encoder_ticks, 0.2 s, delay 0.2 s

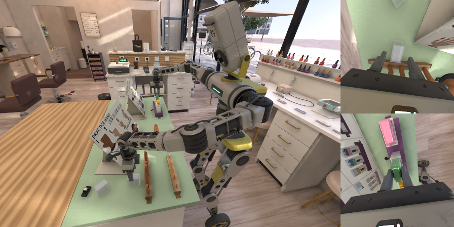R joints 114 86 -127 73 -84 78 -103, 358 -606 169, 0 0 -100, -100 1 0, 23. L joints 81 17 -104 50 95 -72 25, 576 154 84, 0 0 -100, -15 -99 0, 58. Torso joints 456. Base. Camera 496 637 696, -18 -84 -51, -98 20 2
3347,3024,604,2875,1088,2941,871,23,2973,2236,860,2612,3125,1232,2330,58,456,0,0,2048

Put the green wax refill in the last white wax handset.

3291,3006,585,2859,1120,2870,864,0,2973,2236,860,2612,3126,1232,2330,58,456,0,0,2048
